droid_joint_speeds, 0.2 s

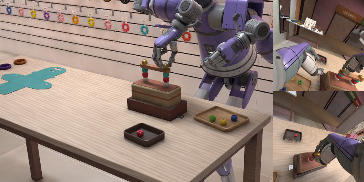R joints 143 -9 -95 71 78 -105 112, 543 110 201, -1 0 -100, 79 -61 -1, 13, tips 12 33 123, 24 61 125, 6 62 125, -10 43 55. L joints 47 56 16 125 73 -70 69, 512 261 226, 30 -76 -57, -93 -37 0, 22, tips 15 -21 124, 15 -73 125, 6 -43 74, -10 -40 66. Torso joints 325. Base. Camera 1856 1077 736, -71 -60 -36, -63 77 -5

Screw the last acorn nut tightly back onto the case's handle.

[0.01, 0.00, 0.01, 0.00, 0.00, -0.01, 0.00, 1.00, -0.042, -0.087, 0.032, 0.008, 0.041, 0.013, 0.003, 0.047, 0.018, 0.000, 0.000, 0.000, 0.00, 0.00, 0.00, 0.00, 0.00, 0.00, 0.00, 0.77, 0.000, 0.000, 0.000, 0.000, 0.000, 0.000, 0.000, 0.000, 0.000, 0.000, 0.000, 0.000, 0.000, 0.000, 0.000, 0.00]
